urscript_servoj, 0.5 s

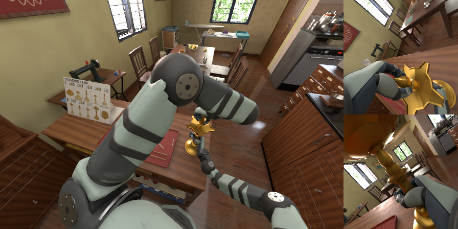R joints 62 5 54 71 -52 25 -19, 524 161 955, 17 98 -2, 98 -17 2, 0, tips 12 40 102, 17 43 106, 4 37 103, -10 38 102. L joints 138 -12 38 89 72 -32 53, 515 122 1116, 0 1 -100, -39 -92 -1, 24, tips 13 -18 104, 20 -56 106, 5 -55 106, -9 -33 55. Torso joints 814. Base. Head 33 46. Camera 123 44 1548, 58 37 -72, 54 -84 0
servoj([1.0881, 0.0871, 0.9375, 1.2479, -0.9046, 0.4446, -0.3252]) # right
rq_move(255) # right
set_thumb([0.012, 0.040, 0.102]) # right
set_index([0.017, 0.043, 0.106]) # right
set_middle([0.004, 0.037, 0.103]) # right
set_ring([-0.010, 0.038, 0.102]) # right
servoj([2.4026, -0.2025, 0.6619, 1.5577, 1.2485, -0.5612, 0.9267]) # left
rq_move(178) # left
set_thumb([0.013, -0.018, 0.104]) # left
set_index([0.020, -0.056, 0.106]) # left
set_middle([0.005, -0.055, 0.106]) # left
set_ring([-0.009, -0.033, 0.055]) # left
set_torso([0.814])
set_base([0.000, 0.000, 0.0000])
set_head([0.5698, 0.8026])

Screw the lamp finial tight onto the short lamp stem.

servoj([1.0895, 0.0875, 0.9372, 1.2479, -0.9034, 0.4430, -0.3239]) # right
set_thumb([0.015, 0.053, 0.095]) # right
set_index([0.016, 0.029, 0.099]) # right
set_middle([0.004, 0.035, 0.102]) # right
servoj([2.4783, -0.0652, 0.7069, 1.7822, 1.0977, -0.3087, 0.7522]) # left
rq_move(235) # left
set_thumb([0.015, -0.039, 0.099]) # left
set_index([0.019, -0.047, 0.103]) # left
set_middle([0.004, -0.045, 0.102]) # left
set_ring([-0.009, -0.033, 0.052]) # left
